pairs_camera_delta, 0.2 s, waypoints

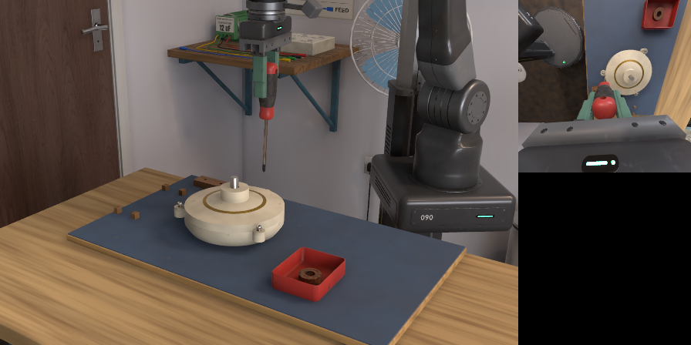R 12 -149 1155, -1 93 36, -45 32 -83, 31. Camera 529, 1 -93 -36

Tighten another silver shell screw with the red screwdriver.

position x=-1 y=-1 z=-19 rotation rx=+0.5 ry=-25.0 rz=-9.8 grip=-10
